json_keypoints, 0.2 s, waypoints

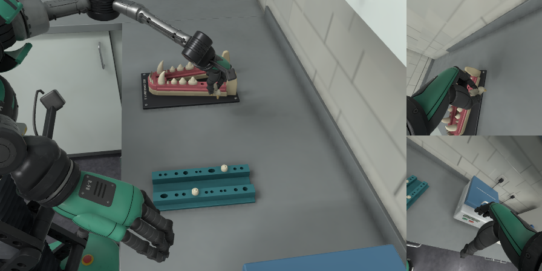R 427 -278 323, 0 0 -100, 100 0 0, 96, tips 15 -12 123, 21 106 124, 4 106 125, -13 107 122, -28 104 102. L 555 331 115, -14 11 -98, -63 -78 0, 4, tips 15 -33 124, 16 -60 126, 7 -44 66, -10 -41 59, -22 -41 54. Camera 537 -549 800, -1 70 -71, 100 4 3
{"right": {"points": [426.6, -278.2, 442.9, 368.6, -278.2, 322.9, 484.6, -278.2, 322.9], "thumb": [14.9, -12.0, 123.1], "index": [21.1, 105.6, 124.2], "middle": [3.9, 106.3, 125.3], "ring": [-12.5, 106.7, 121.6], "little": [-28.2, 104.4, 102.2]}, "left": {"points": [571.8, 317.5, 233.1, 547.7, 321.6, 114.9, 563.0, 340.7, 115.0], "thumb": [15.1, -32.6, 124.5], "index": [15.6, -60.2, 125.5], "middle": [6.7, -44.0, 66.5], "ring": [-10.0, -41.1, 59.1], "little": [-21.8, -40.7, 53.9]}}

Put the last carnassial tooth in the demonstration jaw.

{"right": {"points": [426.5, -278.2, 443.0, 368.5, -278.2, 323.0, 484.5, -278.4, 323.0]}, "left": {"points": [568.4, 341.9, 231.9, 545.2, 343.7, 113.7, 555.1, 361.3, 113.8], "thumb": [15.8, -38.5, 122.9], "index": [16.5, -54.3, 123.8], "middle": [6.6, -43.9, 66.3], "ring": [-10.1, -40.8, 59.5], "little": [-21.1, -40.4, 54.3]}}
